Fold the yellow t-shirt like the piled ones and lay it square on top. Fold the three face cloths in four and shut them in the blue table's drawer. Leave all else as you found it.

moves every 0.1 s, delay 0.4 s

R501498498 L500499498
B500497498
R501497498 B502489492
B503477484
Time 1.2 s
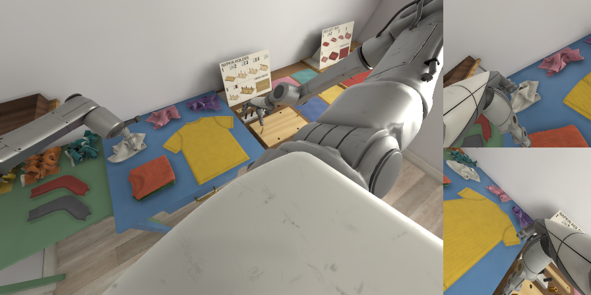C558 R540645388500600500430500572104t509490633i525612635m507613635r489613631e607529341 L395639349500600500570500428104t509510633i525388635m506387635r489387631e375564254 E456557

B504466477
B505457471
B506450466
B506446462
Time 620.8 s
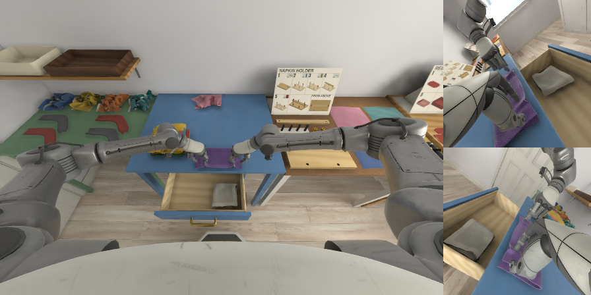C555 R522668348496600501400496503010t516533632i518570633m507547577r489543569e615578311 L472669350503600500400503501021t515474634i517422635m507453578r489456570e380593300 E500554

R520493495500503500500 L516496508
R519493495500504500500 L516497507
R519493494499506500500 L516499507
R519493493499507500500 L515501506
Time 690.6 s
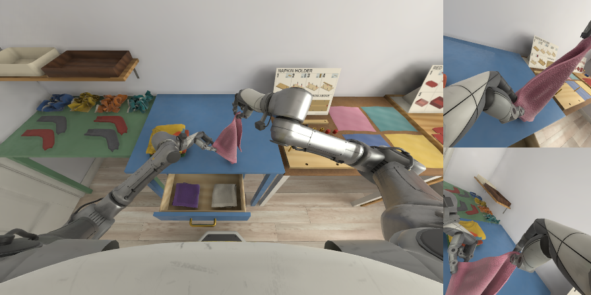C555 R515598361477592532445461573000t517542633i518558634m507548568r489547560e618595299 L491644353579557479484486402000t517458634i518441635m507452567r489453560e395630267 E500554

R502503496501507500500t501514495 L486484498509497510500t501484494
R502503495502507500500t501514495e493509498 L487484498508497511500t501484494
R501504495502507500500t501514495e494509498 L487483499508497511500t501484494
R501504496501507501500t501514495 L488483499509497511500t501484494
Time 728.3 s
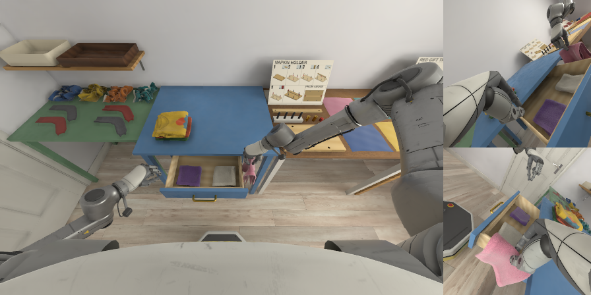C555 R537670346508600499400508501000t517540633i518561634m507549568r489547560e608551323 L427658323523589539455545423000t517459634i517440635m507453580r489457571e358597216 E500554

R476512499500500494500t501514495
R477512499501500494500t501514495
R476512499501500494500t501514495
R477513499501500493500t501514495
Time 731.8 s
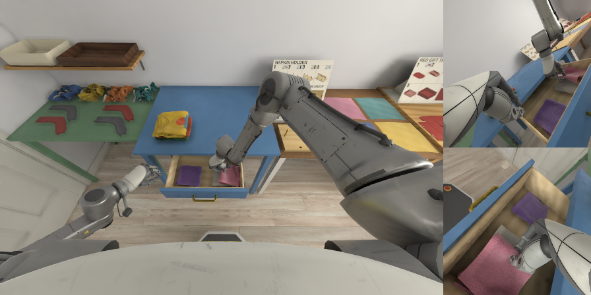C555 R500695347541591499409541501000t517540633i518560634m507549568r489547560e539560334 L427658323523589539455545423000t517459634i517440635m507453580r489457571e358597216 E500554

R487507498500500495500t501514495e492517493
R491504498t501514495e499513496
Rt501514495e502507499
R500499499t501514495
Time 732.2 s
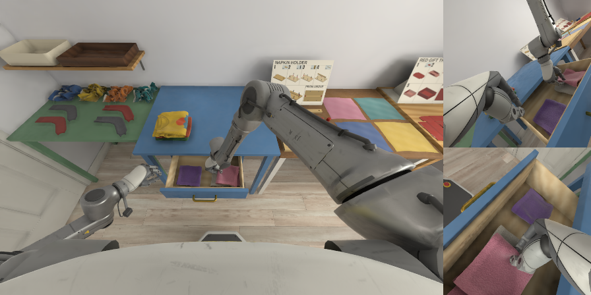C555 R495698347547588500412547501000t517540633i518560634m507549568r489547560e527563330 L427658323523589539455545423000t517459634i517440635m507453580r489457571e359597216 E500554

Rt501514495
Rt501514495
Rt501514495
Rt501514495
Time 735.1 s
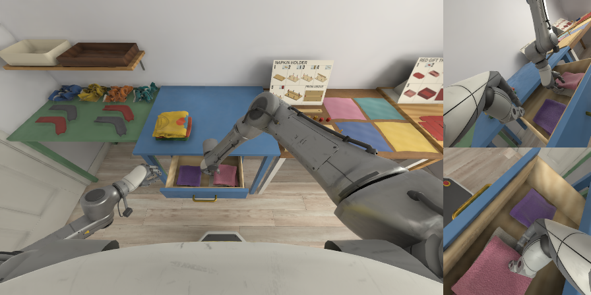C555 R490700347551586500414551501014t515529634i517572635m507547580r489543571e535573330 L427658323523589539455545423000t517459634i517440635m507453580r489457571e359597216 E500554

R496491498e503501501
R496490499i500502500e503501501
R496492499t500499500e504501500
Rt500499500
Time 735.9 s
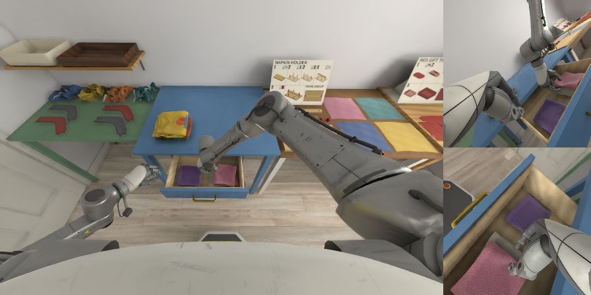C555 R486694347552586500414552500022t514524634i517577635m507547580r489543571e539573331 L427658323523589539455545423000t517459634i517440635m507453580r489457571e358597216 E500554

R505482498501502505500i500501500e526494506 L505501486503497499500
R508470497501503508500t500499500e543491509 L508503478504494498500
R512465496502503508500t500499500i500501500e546486508 L510506475505493498500
R515465495502503508500t500498500i500502500e541482507 L511509476505493498500
R516467495501504509500 L510512479505493498500
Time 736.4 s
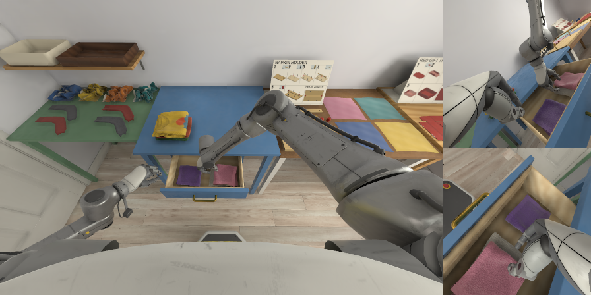C555 R486693347551586500414551501023t514524634i516578635m507547580r489543571e540573331 L428658322523589540456546423000t517459634i517440635m507453580r489457571e359597215 E500554

R518470495501505509500 L510513482505493498500
R523473494502506510500t500499500 L510514484506493498500
R527475493503506510500t500499500i500501500 L511514485506494498500
R530477492503506510500 L511515486505494499500
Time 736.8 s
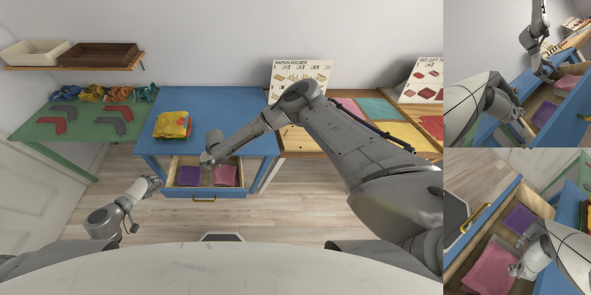C555 R490679346540592501408540506025t514522634i517580635m507547580r489543571e558567335 L431661313522585548465552422000t517459634i517440635m507453580r489457571e374608196 E500554

R531479492503506509500t500499500 L510516489504494499500
R531482491503506508500t500499500 L509517490504495499500
R532483491503506508500t500498500i500501500 L510517491505495499500
R532484491502506508500t500499500 L510517492505495499500
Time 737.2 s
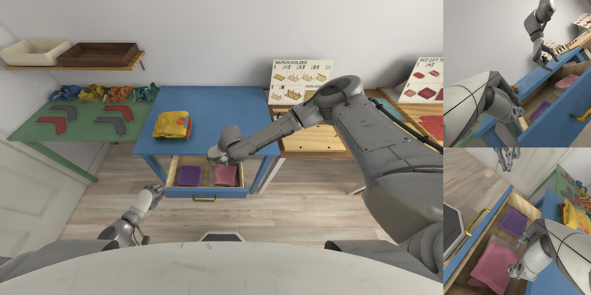C555 R499667344526596502405526515027t514521634i517581635m507547580r489543571e580563333 L435666307519580557474560424000t517459634i517440635m507453580r489457571e405620179 E500554

R533485490502506508500t500498500i500502500 L510517493504495499500
R533486489503506509500t500499500 L511518495504495499500e541503507
R529488490504505508500 L510516497504495498500e528502507
R517494494502503504500 L505509498502497499500e501500500
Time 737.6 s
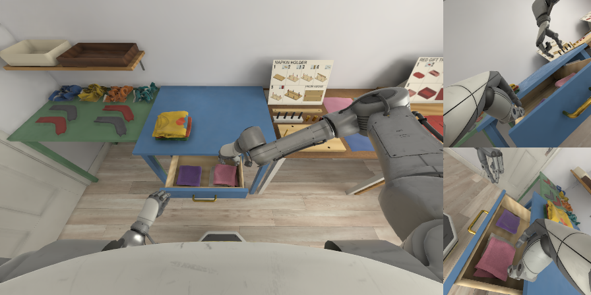C555 R511660341515599505404513525029t514520634i517581636m507547580r489543571e603566324 L438674303516576564481565427000t517459634i517440635m507453580r489457571e433625174 E500554

R505499497 L500503499e478498495
Le470497493
R498499499500500500500 Le472497495
R500499499 Le475497496
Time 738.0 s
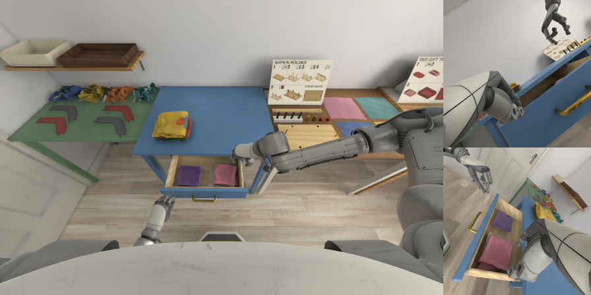C555 R523654337504600509405500532030t513519634i517583636m507547580r489543571e622568310 L442680302513571569487570430000t517459634i517440635m507453580r489457571e450626176 E500554

Le477497497
Le479497498
Le481497499
Le482497499
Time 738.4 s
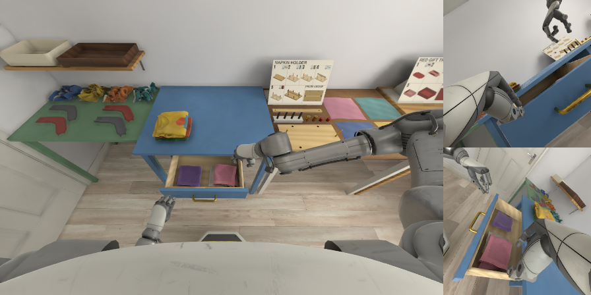C555 R524654337503600509406500533030t513519634i517583636m507547580r489543571e624568308 L442681302513571569487570430000t517459634i517440635m507453580r489457571e441626174 E500554

Le483497500
Le484497500
R505497497501502501500t500499500 L502503499501499500500e491500501
R518493492503506503500 L507511500502497500500e506505504
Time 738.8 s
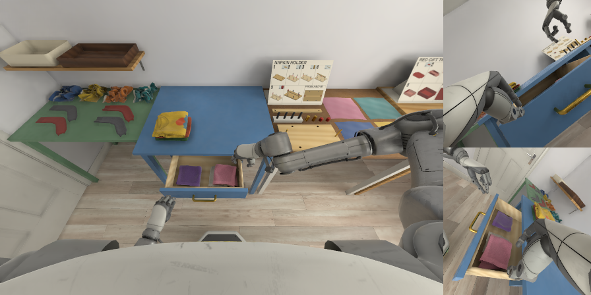C555 R523654337503600509405500533030t513519634i517583636m507547580r489543571e624568308 L442681302512571569487570430000t517459634i517440635m507453580r489457571e431624173 E500554

R529490487505508505500i500501500 L511518500502495500500e517508507
R533489485505509506500t500499500 L514520501503494500500
R532490484505509506500t500498500i500502500 L514520503503494500500
R531492484506509506500 L513521505503494500500
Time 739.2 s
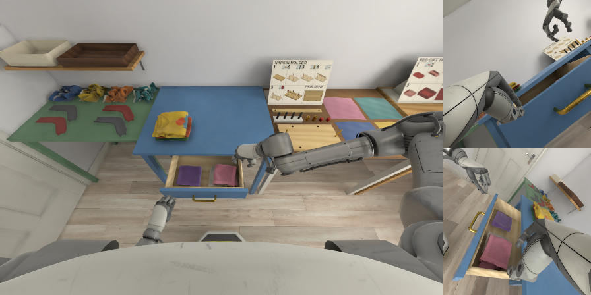C555 R525654337502600510406499535031t513519634i517583636m507547580r489543571e625568307 L443682302512571570488571430000t517459634i517440635m507453580r489457571e426623173 E500554

R531493483506509506500 L513522507503494499500
R531495482505510506500t500499500 L513522509503494499500
R525497484504508504500 L511517508503496500500
R513499491503504502500e508499478 L505508504
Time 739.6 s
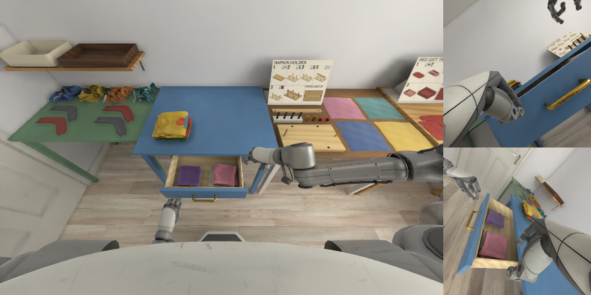C555 R538649331496598517412488546033t513517634i517584635m507547580r489543571e638571289 L448691303506568574494574433000t517459634i517440635m507453580r489457571e433627177 E500554

R502499497e502499495 L500503501500499500500
hold
hold
hold
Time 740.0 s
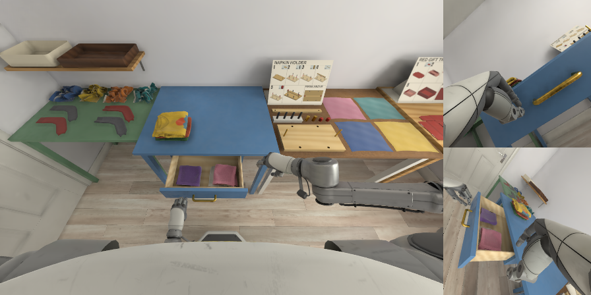C555 R549648325491597524419479555034t513516634i517585635m507547580r489543571e647573267 L453699307501564577499577436000t517459634i517440635m507453580r489457571e440632185 E500554

hold
R498499500 L500499499
hold
hold
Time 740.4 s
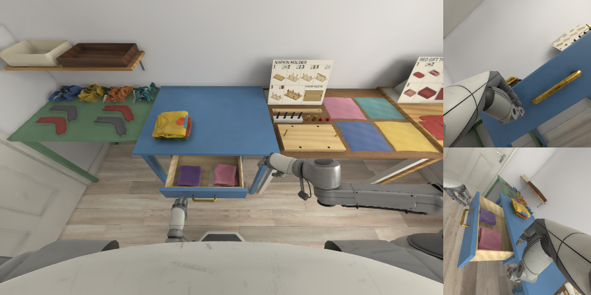C555 R549647325491596525420478555034t513516634i517585635m507547580r489543571e648573266 L453699307500564577499577436000t517459634i517440635m507453580r489457571e441633185 E500554

hold
L498500504
L498500509
L499500510
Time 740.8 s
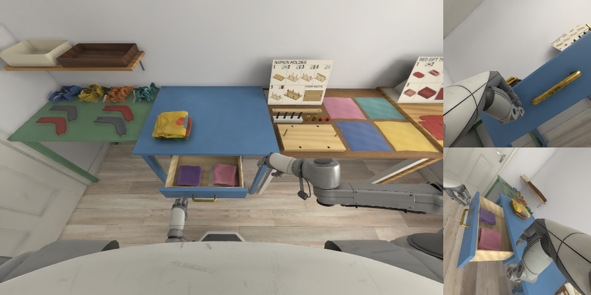C555 R549647325491596525420478555034t513516634i517585635m507547580r489543571e648573266 L453699307500564577499577436000t517459634i517440635m507453580r489457571e442633185 E500554

L499500508
L499500507
L499499506
L500499506
L500500508
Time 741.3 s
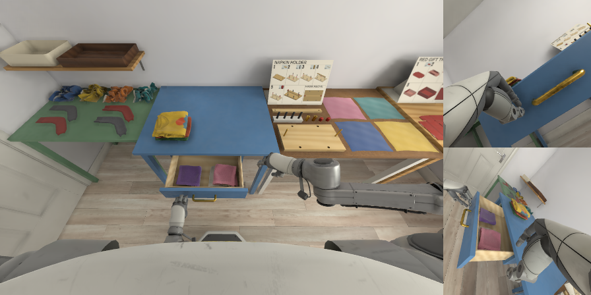C555 R549647325491596525420478555034t513516634i517585635m507547580r489543571e648573266 L453699310500564577499577436000t517459634i517440635m507453580r489457571e442634187 E500554

L500501511i499494502
L499500514i498491503
L499501518i498489504
L500501520i498487505
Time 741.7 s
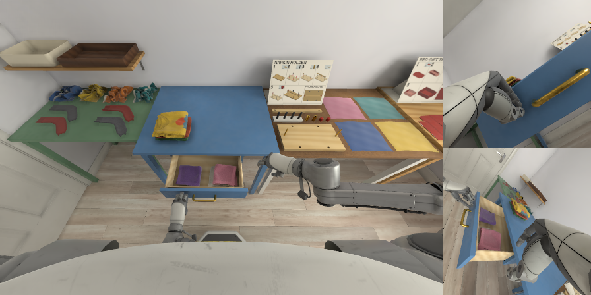C555 R549647325491596525420478555034t513516634i517585635m507547580r489543571e648573266 L453699313500564577499577436000t517459634i518444634m507453580r489457571e442635189 E500554

L500501521i497485505
L499500522i497485504
L499500523i497484503
L499500523i497483503
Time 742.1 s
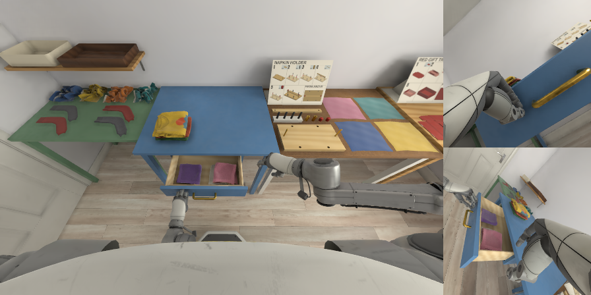C554 R549647326491596525420478555034t513516634i517585635m507547580r489543571e648573267 L453699317501564577499577436000t517461635i519447633m507453580r489457571e443636192 E500554

L499500522i497482504
L499499522i497481504
L499499522i497481504
L499499522i497480504
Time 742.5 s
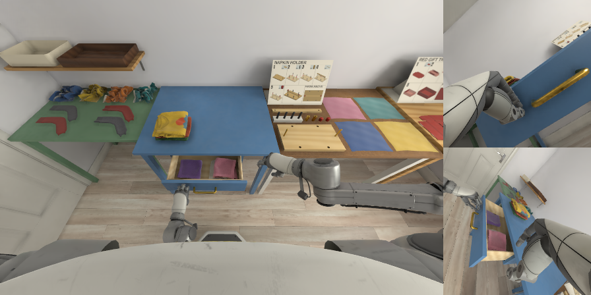C554 R549647326491596525420478555034t513516634i517585635m507547580r489543571e648573267 L453699325501564577499577436000t517461635i518446634m507453580r489457571e444639198 E500554

L499499522
L499498523i497479504e497505519
L499498523e494505519
L499498522i496478504
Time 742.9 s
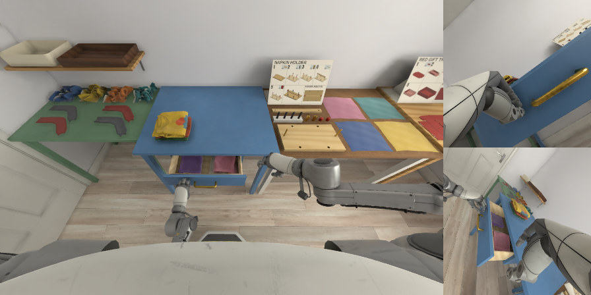C555 R549647325491596525420478555034t513516634i517585635m507547580r489543571e648573266 L453699333501565576499576435000t517460634i518444634m507453580r489457571e445641204 E500554

L499498522
L499497522i496478504
L498497522e496504519
L498497521e495503519
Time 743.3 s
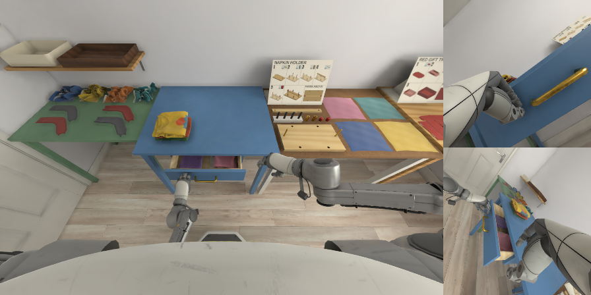C555 R549647325491596525420478555034t513516634i517585635m507547580r489543571e648573266 L453700341501565576499576435000t517459634i518442635m507453580r489457571e444643211 E500554

L498497520i497479503
L499497519
L499497517
L499497516
